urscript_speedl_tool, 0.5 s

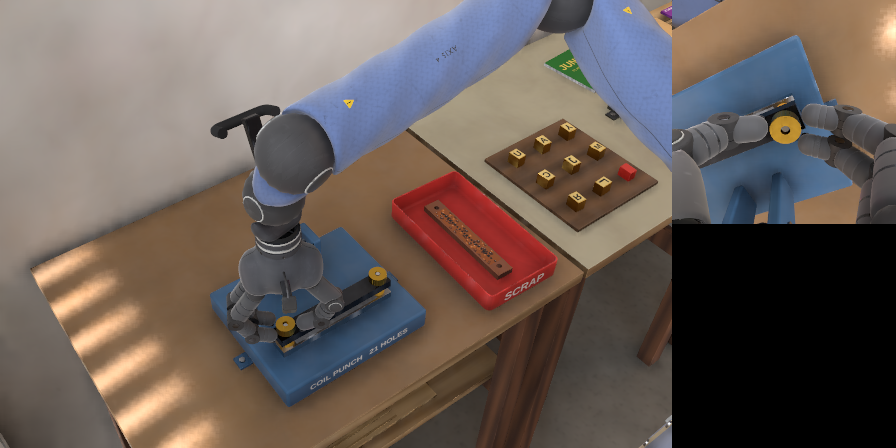R -79 897 683, 0 100 -1, -99 0 -14, 28, tips 0 -26 158, 15 25 160, -15 24 160. Camera 1779, -1 71 71, 100 1 0

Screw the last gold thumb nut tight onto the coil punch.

speedl(in_tool([-0.002, 0.002, -0.002, 0.00, -0.01, -1.87]), a=5)
rq_move(207)
set_thumb([0.000, 0.000, 0.000])
set_index([0.000, 0.000, 0.000])
set_middle([0.000, 0.000, 0.000])
